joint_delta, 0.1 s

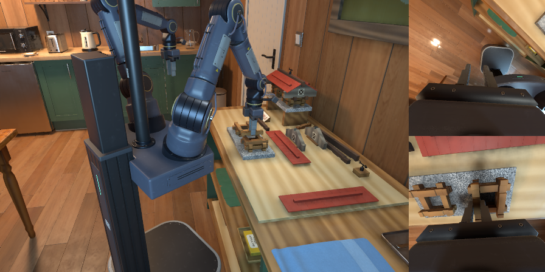R joints -37 42 -36 112 6 35 32, 420 -148 93, 0 0 -100, -49 -87 0, 15. L joints 20 -7 9 114 -20 71 -5, 316 328 283, 0 0 -100, 0 -100 0, 29. Torso joints 539. Base. Camera -418 -873 610, 55 71 -44, 78 -62 -1

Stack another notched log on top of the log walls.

R503502501499501498499485 B500500500
